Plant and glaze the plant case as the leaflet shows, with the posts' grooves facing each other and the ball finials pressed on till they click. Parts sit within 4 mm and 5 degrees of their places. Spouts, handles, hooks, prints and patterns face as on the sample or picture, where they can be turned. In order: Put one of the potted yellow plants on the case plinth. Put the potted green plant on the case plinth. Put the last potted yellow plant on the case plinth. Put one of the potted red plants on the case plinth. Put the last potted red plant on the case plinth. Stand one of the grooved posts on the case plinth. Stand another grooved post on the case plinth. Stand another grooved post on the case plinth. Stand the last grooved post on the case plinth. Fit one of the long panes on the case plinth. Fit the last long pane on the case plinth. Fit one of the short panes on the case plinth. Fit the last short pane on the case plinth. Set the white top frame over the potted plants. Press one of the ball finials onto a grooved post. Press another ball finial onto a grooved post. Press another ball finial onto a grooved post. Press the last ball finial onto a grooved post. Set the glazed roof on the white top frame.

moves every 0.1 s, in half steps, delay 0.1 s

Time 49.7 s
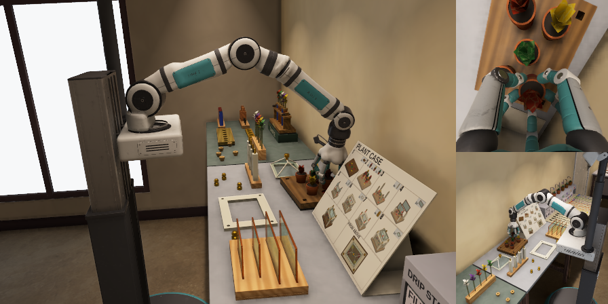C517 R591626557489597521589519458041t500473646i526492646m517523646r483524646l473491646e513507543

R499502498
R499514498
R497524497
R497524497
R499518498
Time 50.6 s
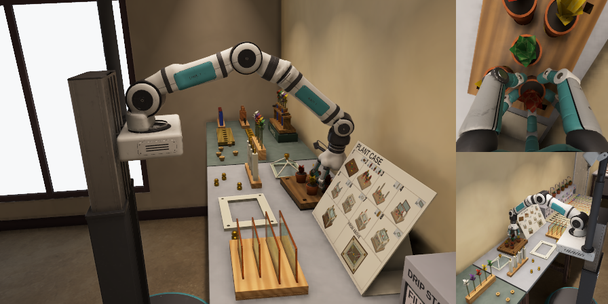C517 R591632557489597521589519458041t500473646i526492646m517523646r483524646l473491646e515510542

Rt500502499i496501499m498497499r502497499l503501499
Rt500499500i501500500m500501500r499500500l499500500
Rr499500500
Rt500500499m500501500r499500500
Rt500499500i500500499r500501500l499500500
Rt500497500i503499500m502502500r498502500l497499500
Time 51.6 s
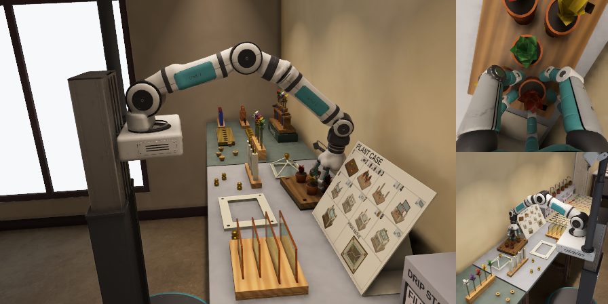C517 R590632557489597521589519458051t500467646i531490646m520527646r480528647l468490646e515510542

R500466498m500501500
R498438500i501499500
R496412499t500499500
R493398504500502500500t500501500i498500500m499498500r501498500l501500500
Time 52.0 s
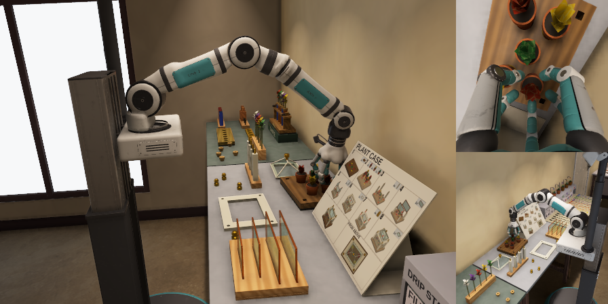C517 R590623557489597521589519458052t500466646i532490646m520528646r480528647l468490646e513506542

R484398517500506502500t500504500i496501500m498496500r503496500l503501500
R472408534498512501500r503496500
R457426554493518503500t500504501i496502501m498497501r503496500l503501501
R443446569493522503500t500504501i496501501m498497501r502497500l503501501
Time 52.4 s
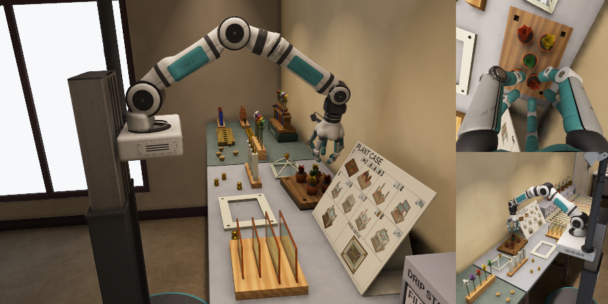C517 R586603562490598520586518452045t500470646i529490646m518524646r482524647l470490646e506491544

R436470580493526503500t500503500i497501500m498498500l504501500
R434486581491528502500t500504498i494502497m496495497r504495498l506502498
R434496583491528502500t500501500i499500500m499499500r500499500l502501500
R434498583493528503500
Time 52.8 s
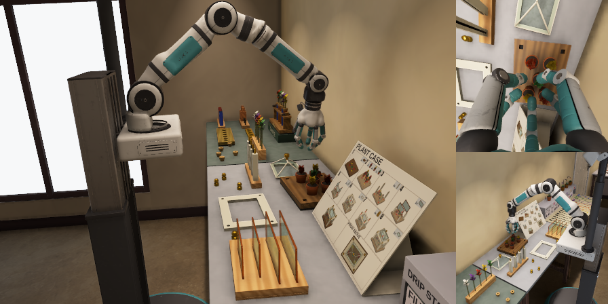C517 R573597579492599515574516435035t500474646i524492646m515521646r485521646l475492646e496479552

R432498583493528503500t500499501
R432496581494528501500i501500500
R434496581494528501500r500501500
R434498581494528501500
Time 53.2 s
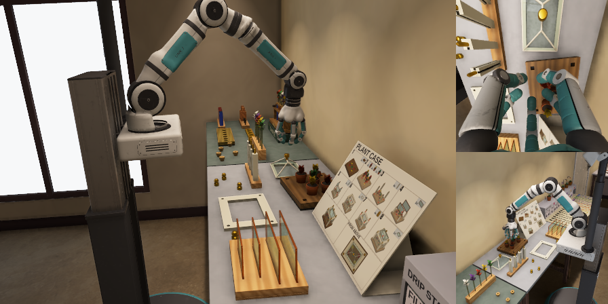C517 R559597598494599511559512420037t500473647i526491647m516522647r484521647l474492647e487473561

R434498583494528501500
R432498583494528499500
R432498581494530499500
R434498581494530499500
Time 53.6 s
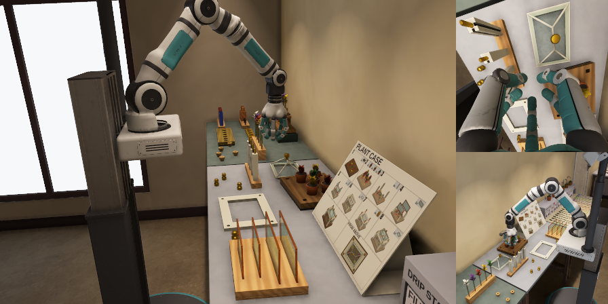C517 R545597616497600507541507409038t500473647i526492647m516522647r484522646l474492647e480470569

R434498581494528499500
R434498583496528499500
R434502581496528499500
R438506574496526499500
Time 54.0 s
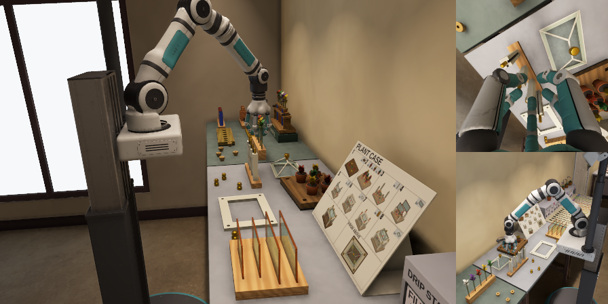C517 R531597634499600503521503402038t500473647i526492647m516522647r484522646l474492647e473470578

R452510557496522499500
R469508536498514500500
R484504515500506500500
hold
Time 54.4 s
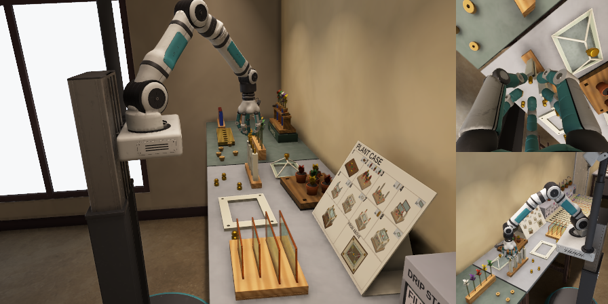C517 R522600645500600500508500400038t500473647i526492647m516522647r484522646l474492647e470472585

hold
R499498498
R499512498
R499530498
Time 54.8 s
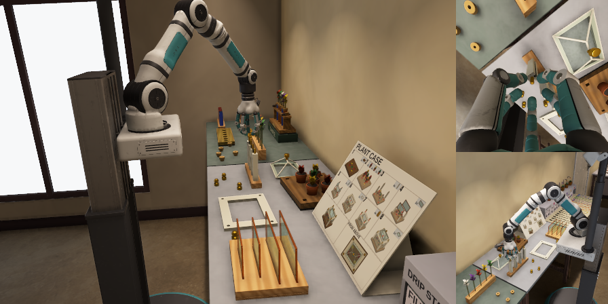C517 R522600645500600500507500400038t500473647i526492647m516522647r484522646l474492647e470472585

R500546498
R500554498
R499548498
R499534498t500501500i499500500m499499500l501500500
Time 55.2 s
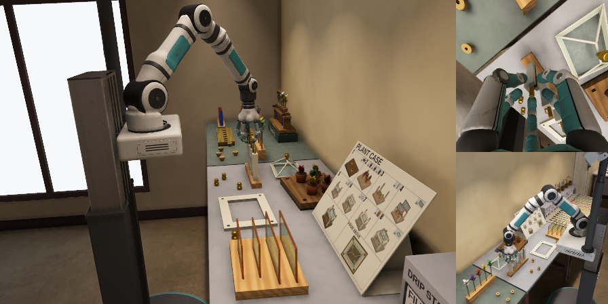C517 R522611645500600500507500400038t500473647i526492647m516522647r484522646l474492647e473477589

R497516497t500505500i496501500m497496500r502497500l504501500
R499504498i495502500m496495500r503496500l505501500
Rt500505500i495502500m496495499l505501500
Rt500505500i495502500m496495499r503496500l505502500
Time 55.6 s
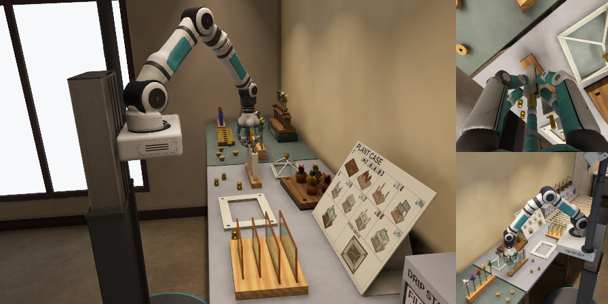C517 R522614645500600500507500400030t500478647i522493647m513518647r486519647l478493647e474479590

Rt500505500i495502500m497495500r503496500l505502500
Rt500506500i495502500m497496500r503496500l505502500
Rt500500499i495502500m500500499r503496500l506502500
Rr500500499l501500499
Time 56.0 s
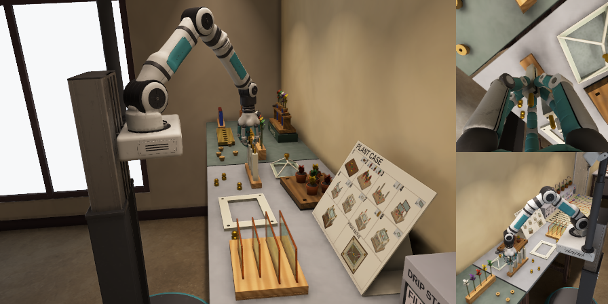C517 R522614645500600500507500400023t500481648i518495647m511516648r489516647l482494648e474479590

Rt500513493i484505491m489484490r509486491l516505490
Rt500528483i466510473m478469474r520471474l534511473
Rt500538471i456514452m472460454r527462455l545514453
Rt500538469i456513452m475461453r525463455l545514452
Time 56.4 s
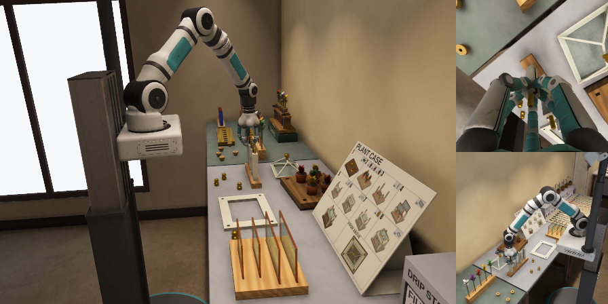C517 R522614646500600500507500400016t500482647i515498646m505514645r493514645l484495646e474479590

R499482498i457511454r523464456
R499462498r523464457
R506440493
R517424488
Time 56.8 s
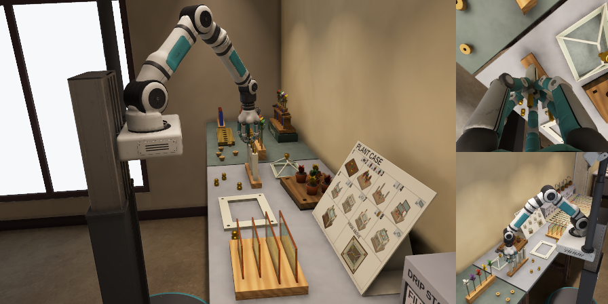C517 R522609645500600500507500400015t500483646i514499645m504514645r494513644l484496646e473478589

R543428473
R568446456500498500500
R582468439500496500500
R584482429
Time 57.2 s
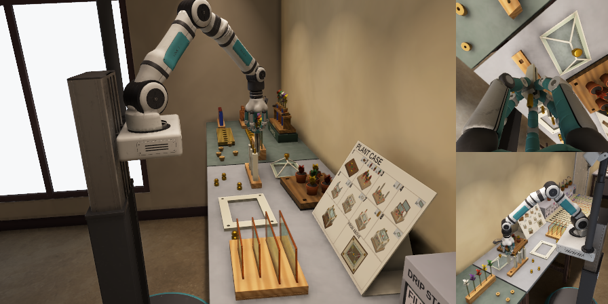C517 R533596639500600500508501400015t500483646i514499645m504514645r494513644l484496646e473473582

R576492419500496498500
R568496411
R557502404500496500500
R549512403
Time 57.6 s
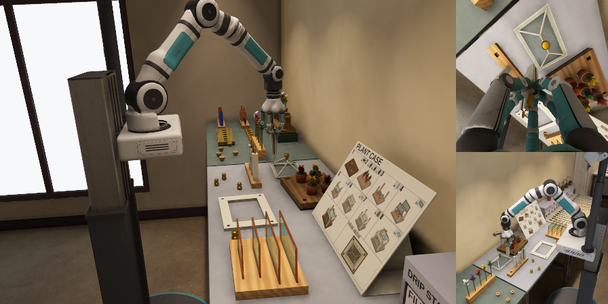C517 R550595621500600501511501401015t500483646i514499645m504514645r494513644l484496646e480473575

R538526400498496500500
R527536402
R517536418
R511528437500498498500
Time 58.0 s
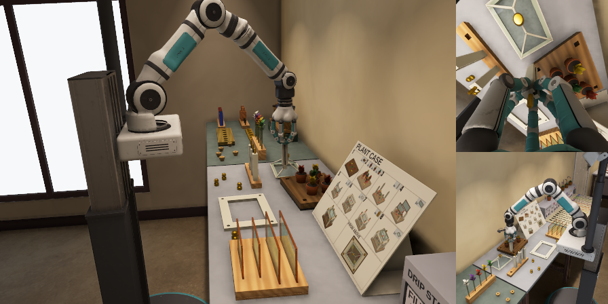C517 R557601600500600500513501401015t500483646i514499645m504514645r494513644l484496646e485474567

R503516462
hold
hold
hold
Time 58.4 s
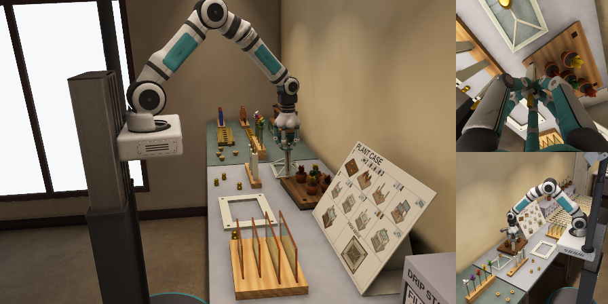C517 R558605594500600501514501401015t500483646i514499645m504514645r494513644l484496646e487474564

R499504498
R497512497
R497514497
R499512498
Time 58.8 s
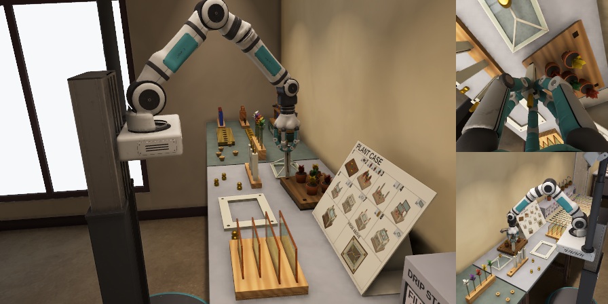C517 R558607594500600501514500401015t500483646i514499645m504514645r494513644l484496646e488475564

R499510498
R499510498
R499510498500498502500
R500510498501494502500
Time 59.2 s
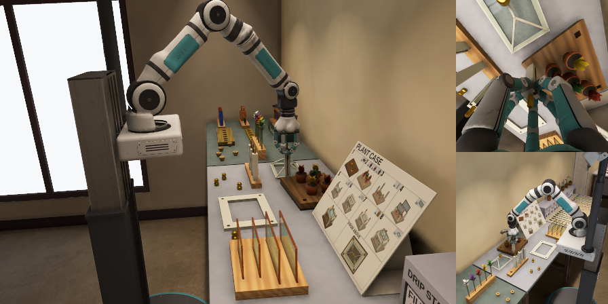C517 R558609594500600501514501401015t500483646i514499645m504514645r494513644l484496646e489476565

R503516497501494502500
R501522496501496502500
R499528496500498502500
R499530498
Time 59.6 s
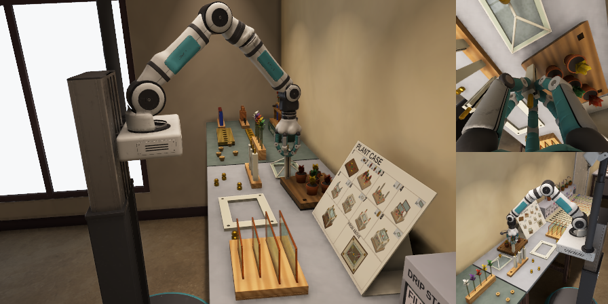C517 R559612594498600501518502402015t500483646i514499645m504514645r494513644l484496646e491478565

R497522497
hold
hold
R497506497
R495500497t500529479i465508469m481468468r519470470l537511468
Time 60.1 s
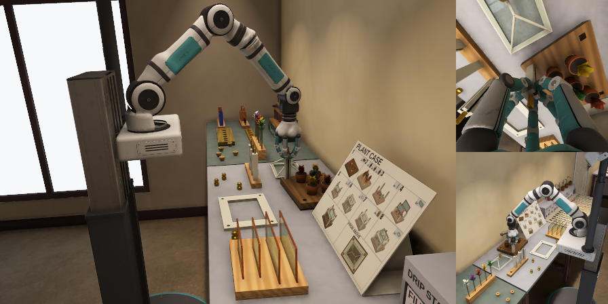C517 R559614594498600501518501402015t500483646i514499645m504514645r494514644l484496646e493480566

Rt500511495i486503492m493487492r508488492l515504492
R497500497t500499500i499500500m499500500r500500501l501500500
Ri501500500m500501500r500501500l500500499
Rt500500499m500500499l500500499
